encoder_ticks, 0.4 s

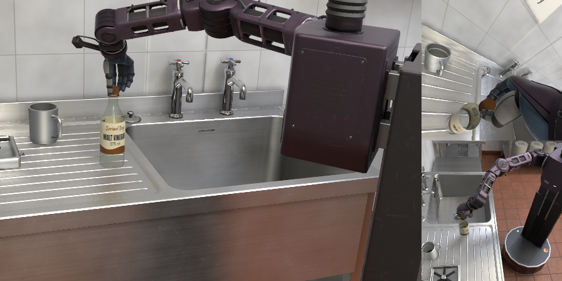R joints 97 22 -122 45 78 -80 101, 655 -289 1104, 0 0 -100, 27 -96 0, 21, tips 16 23 104, 18 57 106, 3 56 105, -10 50 102, -23 51 92. Torso joints 805. Camera -148 1096 1584, 33 -87 -35, -92 -38 8
3155,2294,663,2563,2938,1141,3201,21,16,23,104,18,57,106,3,56,105,-10,50,102,-23,51,92,805

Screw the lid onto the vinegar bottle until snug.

3155,2295,664,2564,2938,1140,3200,32,15,15,104,18,65,105,3,64,105,-10,60,102,-23,61,92,805
